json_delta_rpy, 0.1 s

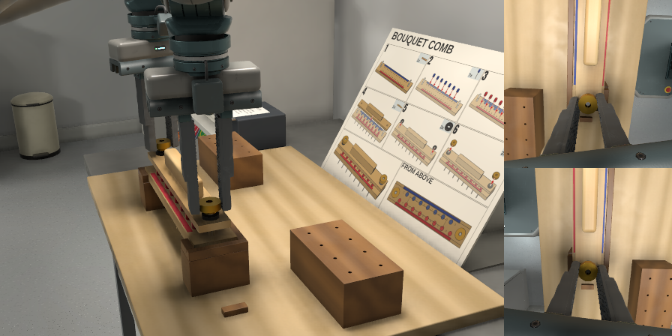R 477 -231 131, 0 0 -100, 99 -14 0, 27. L 482 36 130, 0 0 -100, -98 -18 0, 27. Camera 273 -921 441, 33 88 -35, 93 -37 -3

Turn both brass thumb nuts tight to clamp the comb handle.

{"right": {"grip": 0.00}, "left": {"grip": 0.00}}
